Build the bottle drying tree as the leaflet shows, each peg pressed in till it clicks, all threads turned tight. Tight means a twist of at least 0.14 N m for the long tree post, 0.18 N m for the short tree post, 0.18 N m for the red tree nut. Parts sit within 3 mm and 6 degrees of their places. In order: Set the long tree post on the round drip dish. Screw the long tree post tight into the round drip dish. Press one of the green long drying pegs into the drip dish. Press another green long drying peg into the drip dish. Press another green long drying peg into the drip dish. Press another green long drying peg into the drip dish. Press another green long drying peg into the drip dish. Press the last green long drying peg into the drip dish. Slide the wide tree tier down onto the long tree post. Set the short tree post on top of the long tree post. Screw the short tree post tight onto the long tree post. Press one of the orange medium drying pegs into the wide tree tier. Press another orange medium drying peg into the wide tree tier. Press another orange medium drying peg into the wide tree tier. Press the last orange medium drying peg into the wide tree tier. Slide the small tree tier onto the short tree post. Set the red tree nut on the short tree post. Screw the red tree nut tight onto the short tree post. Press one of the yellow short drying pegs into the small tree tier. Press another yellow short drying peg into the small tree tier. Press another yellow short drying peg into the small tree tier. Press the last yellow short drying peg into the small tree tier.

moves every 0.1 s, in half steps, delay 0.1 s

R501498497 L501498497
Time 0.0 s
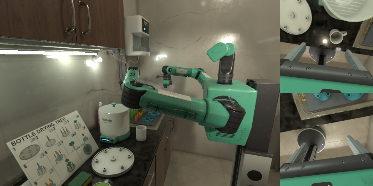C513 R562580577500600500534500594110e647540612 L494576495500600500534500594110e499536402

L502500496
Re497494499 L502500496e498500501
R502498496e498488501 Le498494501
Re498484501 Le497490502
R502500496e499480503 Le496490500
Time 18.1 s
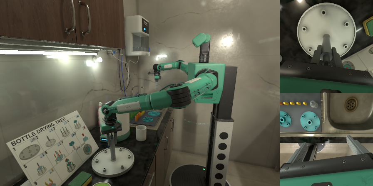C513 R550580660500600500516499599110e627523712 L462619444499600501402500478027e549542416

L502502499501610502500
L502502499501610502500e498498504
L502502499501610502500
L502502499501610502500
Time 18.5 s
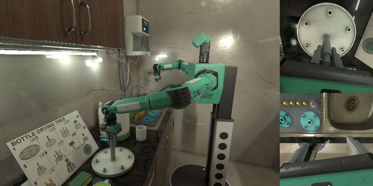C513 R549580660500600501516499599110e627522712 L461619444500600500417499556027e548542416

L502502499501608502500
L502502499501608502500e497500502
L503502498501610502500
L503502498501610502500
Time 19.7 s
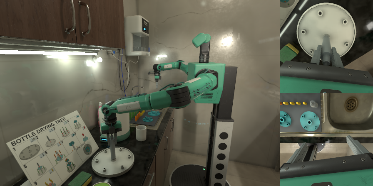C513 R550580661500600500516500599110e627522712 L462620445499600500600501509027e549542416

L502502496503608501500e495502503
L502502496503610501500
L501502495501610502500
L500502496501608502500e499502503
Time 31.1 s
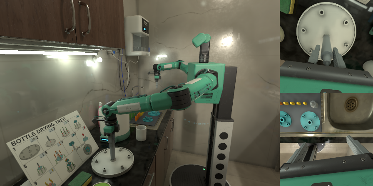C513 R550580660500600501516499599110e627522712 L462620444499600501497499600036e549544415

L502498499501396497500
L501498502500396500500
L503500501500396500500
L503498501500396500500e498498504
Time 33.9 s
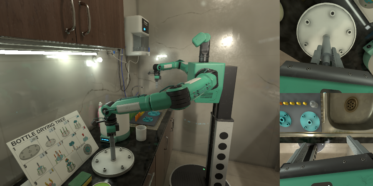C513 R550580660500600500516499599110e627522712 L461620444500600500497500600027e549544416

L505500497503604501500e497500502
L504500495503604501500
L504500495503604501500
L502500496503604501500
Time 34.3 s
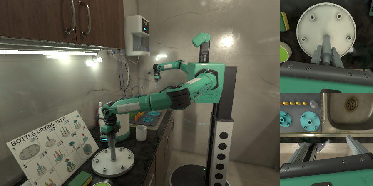C513 R550580660500600500516500599110e627522712 L462620445500600500568500573027e549544416

L501500495501604502500e495498503
L501500495501604502500
L501500495503602501500
L502500496503604501500
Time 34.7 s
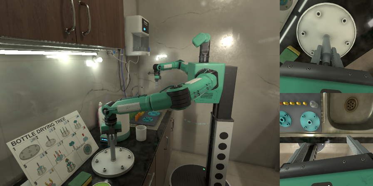C513 R550580660500600500516499599110e627522712 L462620445499600500600501504027e549544416

L502500496503604501500e493498504
L502500496503604501500
L502500496503604501500
L501500497501604502500
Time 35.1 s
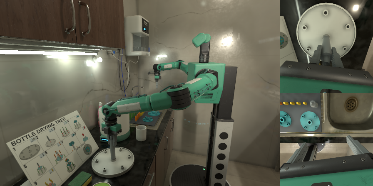C513 R550580660500600500516499599110e627522712 L462620444499600500574501433027e549544416

L501500497503604501500e498500504
L501500497503598501500
L501500497500564500500
L501500497502524499500
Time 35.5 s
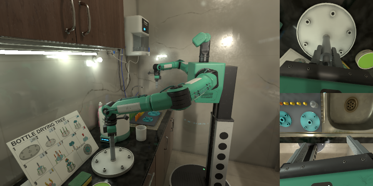C513 R549580660500600501516499599110e627522712 L462620444499600500510500401027e549544416

hold
hold
L502500499502500499510
L502500499502500499509
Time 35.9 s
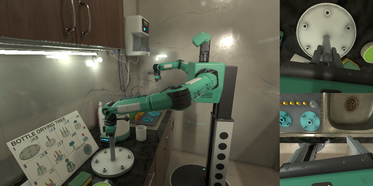C513 R550580660500600500516499599110e627522712 L462620444499600500505500400028e549544416

L502498499500494500500
L503496501500460500500
L503494501500420500500e499498503
L502496499500400500500
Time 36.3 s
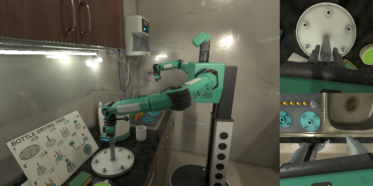C513 R549580660500600501516499599110e627521712 L462621444500600501525501403036e549544416

L502496499500396500500
L503500501500396500500e493498504
L503498501500396500500
L503496501500396500500
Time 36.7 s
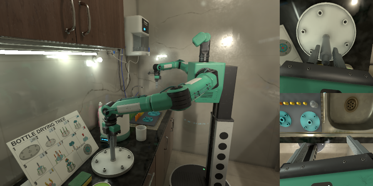C513 R550580660500600501516499599110e627522712 L462621444499600501586501449036e549543416

L503498501502396499500
L502500499502396499500e496500505
L502498499499396498500
L503496501499396498500
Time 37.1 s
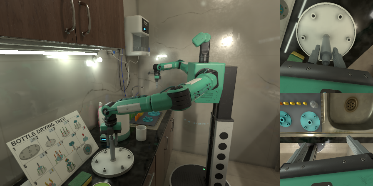C513 R549580660500600501516499599110e627521712 L462620444499600501597501524036e549544416

L503498501500396500500e493500504
L502498499500398500500
L503498501500396500500
L503498501500396500500
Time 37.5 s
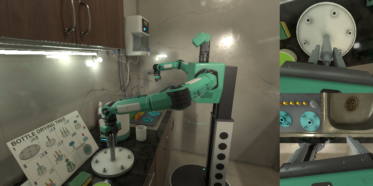C513 R550580660500600501516499599110e627522712 L461620444499600501553500585036e549544416

L503498501502396499500e496500505
L502498499502396499500
L502498499500396500500
L503500501499396498500e496498505
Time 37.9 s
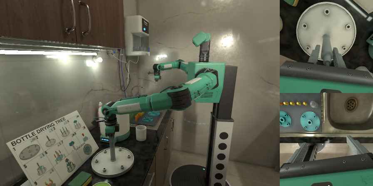C513 R550580660500600501516499599110e627521712 L462620444499600501477499597036e549544416

L503498501499396498500
L503496501500396500500
L503498501500396500500
L502498499500396500500e493498504
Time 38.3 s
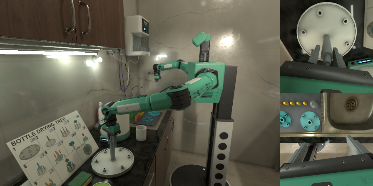C513 R549580660500600501516499599110e627521712 L462620444499600501415499553036e549544416

L502498499500396500500
L503496501500396500500
L503496501500400500500
L502498499500436500500e496498505
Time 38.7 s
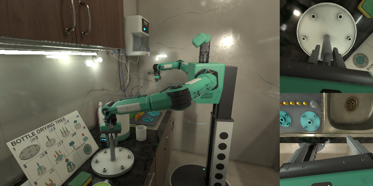C513 R549580660500600500516499599110e627522712 L462620444499600501402499479036e549544416

L502498499500476500500
hold
L503500501500500500464
hold
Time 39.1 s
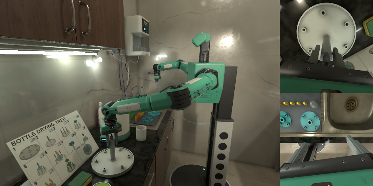C513 R549580660500600501516499599110e627522712 L462620444499600501408500460036e549543416

L503498501
hold
L503498501500506500500
L503498501500540500500
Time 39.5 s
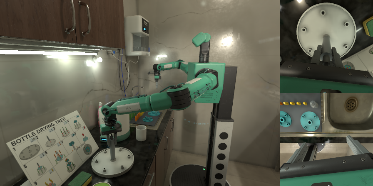C513 R549580660500600501516499599110e627522712 L461620444499600501408500460027e549543416

L503500501501578502500
L503500501501598502500e493500504
L503500501501604502500
L504500502501606502500
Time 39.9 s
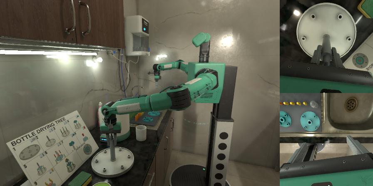C513 R550580660500600501516499599110e627522712 L461620444499600500401499517027e549543416

L505500501501604502500
L505500501501604502500e495498503
L504500500501604502500
L504500500501604502500
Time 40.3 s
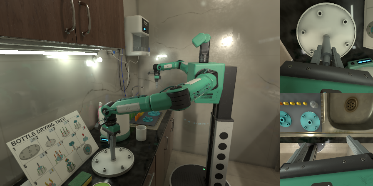C513 R549580660500600501516499599110e627522712 L461620444500600500442499582027e549543416

L503500498501604502500
L503500498501604502500e499500503
L504500495501604502500
L504500495501604502500
